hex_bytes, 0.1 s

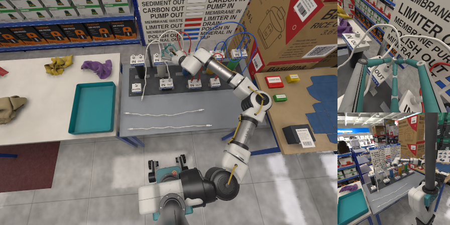R -31 716 717, -53 37 77, 83 3 56, 6, tips 0 -12 198, 4 7 196, -3 7 196. Base. Camera 1739, 0 93 36, 100 0 0

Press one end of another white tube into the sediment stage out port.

7EA7FA8258147F781BC7C800800800800800800800800800800800800
